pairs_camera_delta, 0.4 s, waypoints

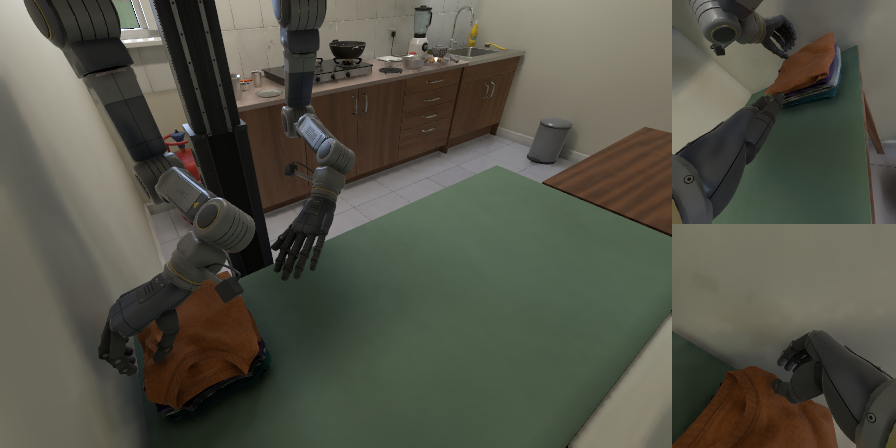R -289 205 464, -21 89 40, -77 10 -63, 21, tips 15 29 124, 21 65 125, 4 65 125, -12 65 122, -28 68 110. L -69 75 690, -6 90 43, 38 -38 85, 29, tips 55 -104 74, 27 -143 97, 4 -153 102, -18 -145 97, -40 -123 85. Base. Camera 1354, -2 -79 -61

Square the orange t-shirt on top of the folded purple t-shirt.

R: position x=+0 y=+8 z=+6 rotation rx=-0.1 ry=+0.4 rz=-0.5 grip=+1 thumb thumb_x=+0 thumb_y=+0 thumb_z=+0 index index_x=+0 index_y=+0 index_z=+0 middle middle_x=+0 middle_y=+0 middle_z=+0 ring ring_x=+0 ring_y=+1 ring_z=+0 little little_x=+0 little_y=+0 little_z=+0 | L: position x=+0 y=+0 z=+0 grip=-1 thumb thumb_x=+0 thumb_y=+0 thumb_z=+0 index index_x=+0 index_y=+0 index_z=+0 middle middle_x=+0 middle_y=+0 middle_z=+1 ring ring_x=+0 ring_y=+1 ring_z=+1 little little_x=+0 little_y=+1 little_z=+0 | base forward=+0 left=+0 turn_left=+0.0
